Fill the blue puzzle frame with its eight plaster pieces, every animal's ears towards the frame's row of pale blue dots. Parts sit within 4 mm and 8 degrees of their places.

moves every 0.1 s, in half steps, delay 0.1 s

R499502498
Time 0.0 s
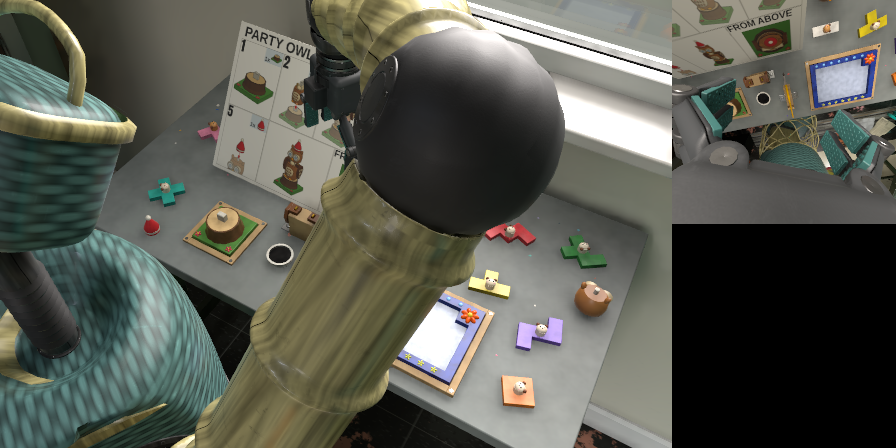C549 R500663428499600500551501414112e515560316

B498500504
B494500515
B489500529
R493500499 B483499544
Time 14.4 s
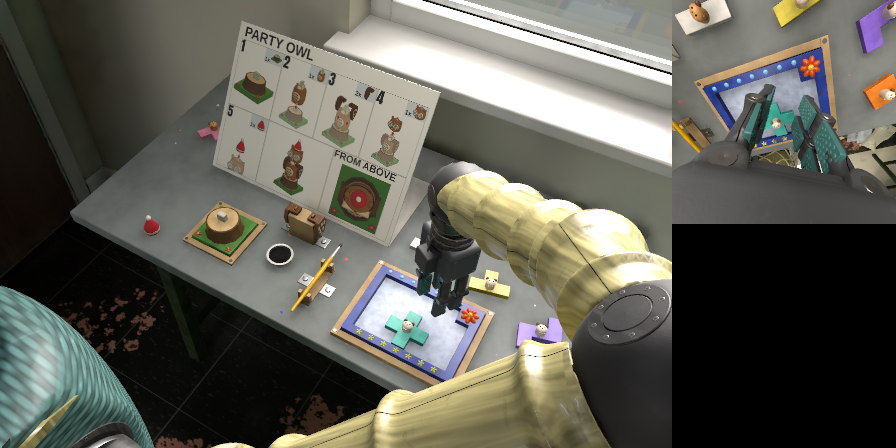C549 R543710395500600500548500412034e550586291

R559500552500430500500e544558537
R559502552500424500500e541558541
R557502548500424500500e537554541
R554504548500424500500e532552541
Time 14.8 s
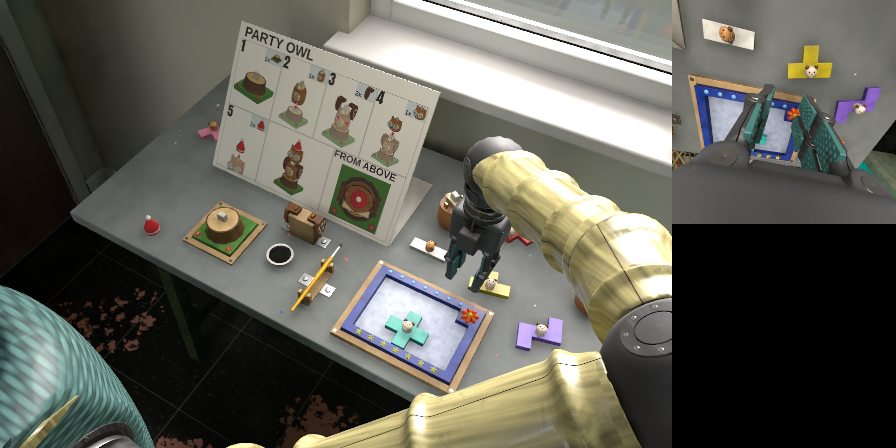C549 R557710408499600499589500455034e560600297

R552504544502430499500e526546543
R547508538502440499500e522542543
R528514526502454499500e515534535
R510518510502470499500e510524526
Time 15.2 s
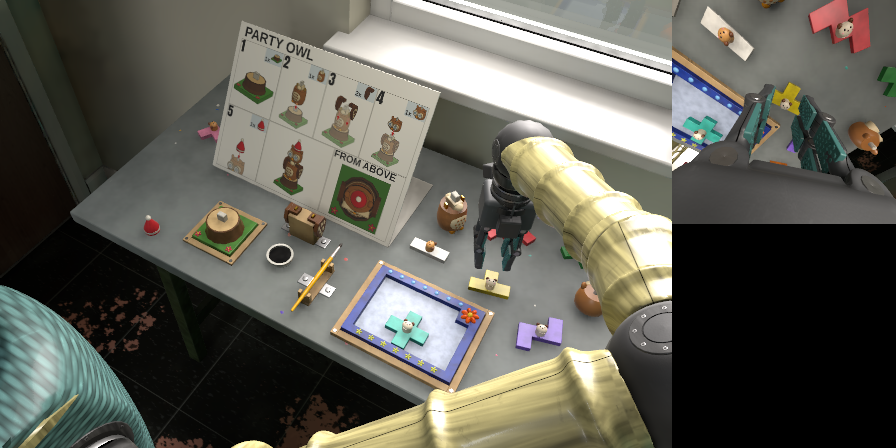C549 R567711416499600500600501498034e565608302

R501512502502484499500e506514522
Re504508519
hold
hold
hold
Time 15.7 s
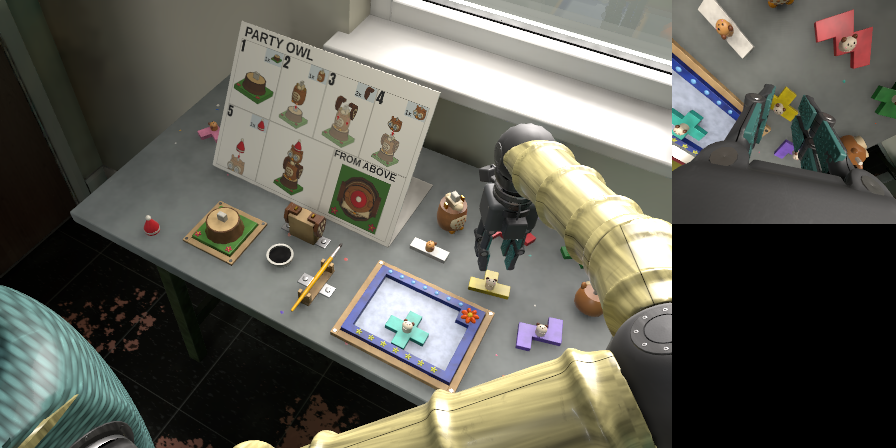C549 R567713416500600500600500505034e566609302

hold
hold
R497498499
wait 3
R498520497
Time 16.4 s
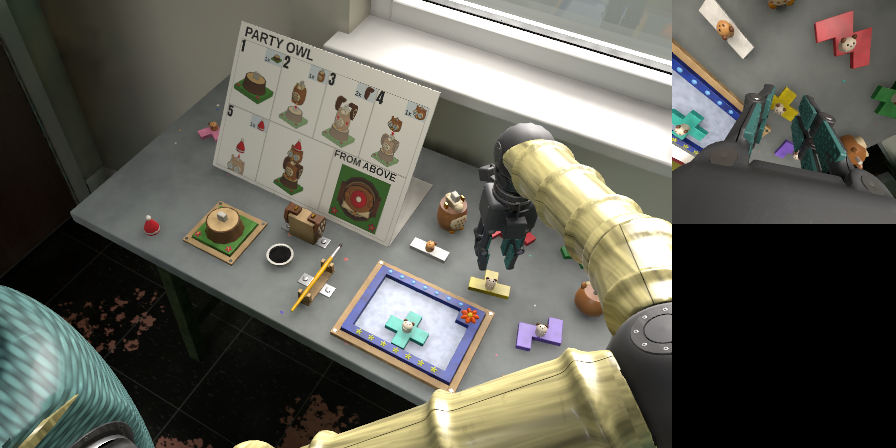C549 R567713416500600500600500505034e566609302

R496540493
R495548491
R498542492500498500500e508524523
R497532495e510524522
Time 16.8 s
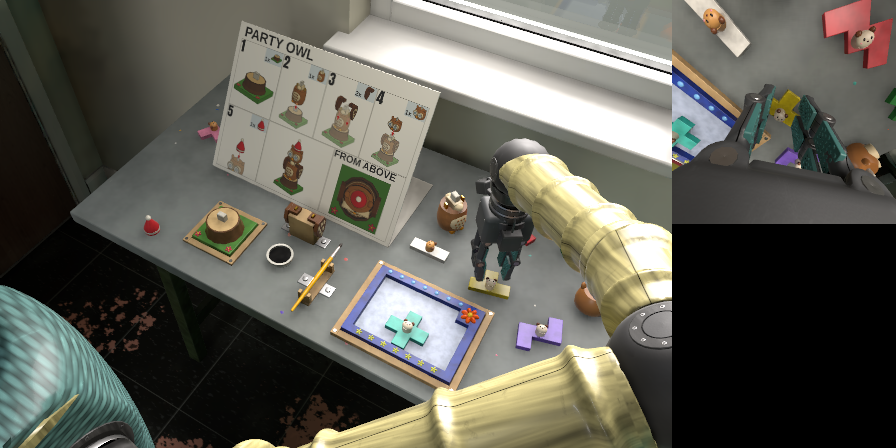C549 R567721415500600500600500505034e567612304

R498522497
R498512497
hold
R497500499
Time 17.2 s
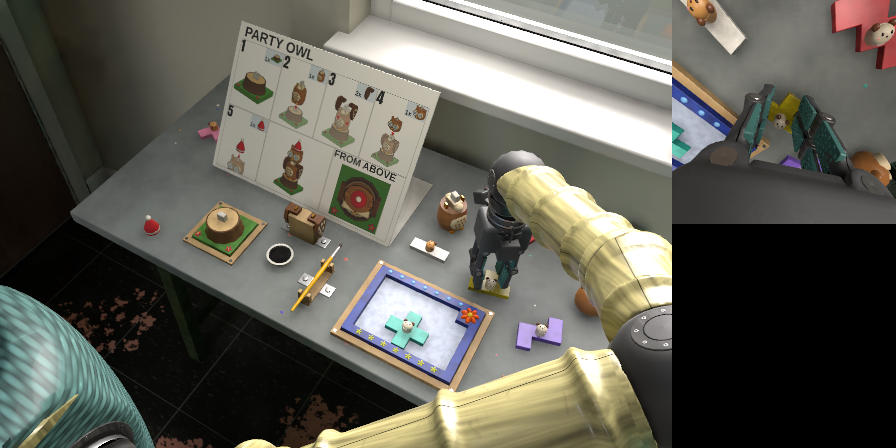C549 R567725415500600500600500506034e568613304

R497500499500500500466
hold
hold
hold
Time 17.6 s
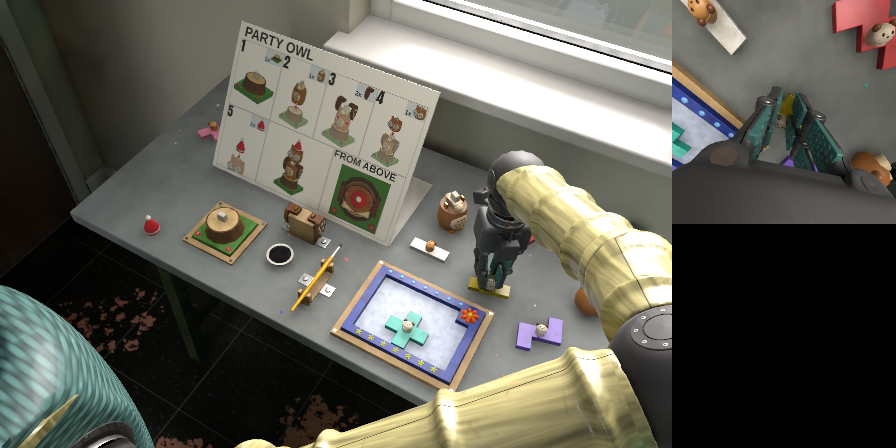C549 R567725415500600500600500506016e568613305

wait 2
R499484498
R497468499
R488448495
R476438490e490482494
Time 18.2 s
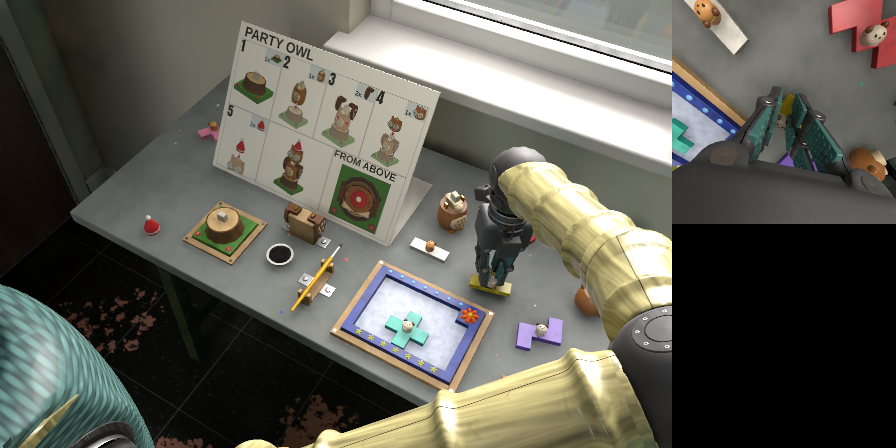C549 R567720415499600500600500506016e566610302

R448446476500504500500e488478486
R422462463500508500500e485474485
R407480456500510500500e484474488
R401492454498510501500e485476494
